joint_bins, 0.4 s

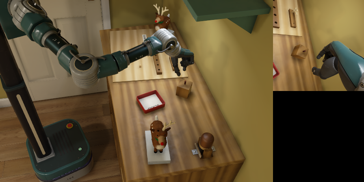R joints 50 72 -44 80 76 -58 -26, 584 -494 200, 7 -28 -96, 92 40 -5, 17, tips 15 25 124, 15 69 125, 6 44 74, -10 41 66, -22 39 59. Torso joints 821. Base. Camera -16 -1207 1028, 32 61 -72, 88 -47 0

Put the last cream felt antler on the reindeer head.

143 83 117 127 56 106 227 44 128 128 128 128 128 128 128 128 128 128 128 128 128 128 128 128 128 128 128
